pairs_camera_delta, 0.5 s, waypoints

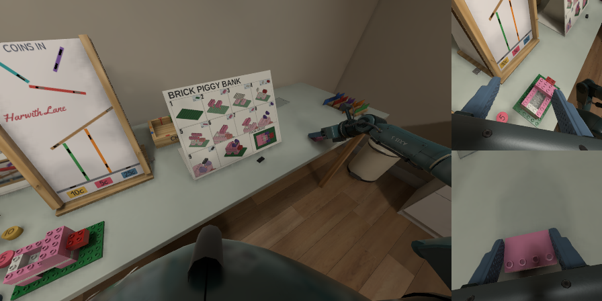R 426 -78 699, -25 3 97, 94 -23 25, 63. L -487 107 202, 44 4 90, 82 40 -41, 73. Base. Head -5 43. Camera 439, 0 -73 -68

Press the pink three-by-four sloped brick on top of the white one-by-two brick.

R: position x=-1 y=-41 z=-43 grip=-10 | base forward=+0 left=+0 turn_left=+0.0
